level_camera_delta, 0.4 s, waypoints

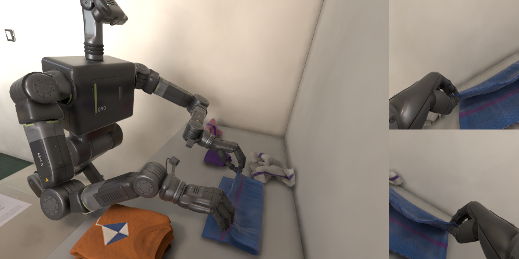R 118 432 420, 60 80 -5, 77 -59 -25, 0, tips 17 45 122, 20 58 125, 4 55 124, -12 52 122, -28 53 109. L 198 433 659, 51 80 -31, -77 58 25, 0, tips 16 -44 122, 20 -58 125, 4 -54 124, -13 -51 122, -28 -53 109. Base. Camera 1304, 4 40 92, 100 -9 0

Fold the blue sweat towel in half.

R493512501500500502500t500514494i499487495m500497498l500500500 L490514502500500499500t501484493i500513495m501503499r500500500l500500500 B499500500
